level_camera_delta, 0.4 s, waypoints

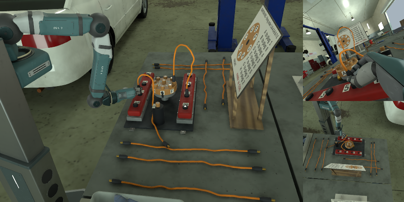R -119 708 1206, 50 29 81, 86 -21 -46, 2, tips 15 35 124, 16 59 125, 7 45 63. Base. Camera 1660, -4 55 84, 100 7 0

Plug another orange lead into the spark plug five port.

R500495500500500500498t502530486i506468483m500500500
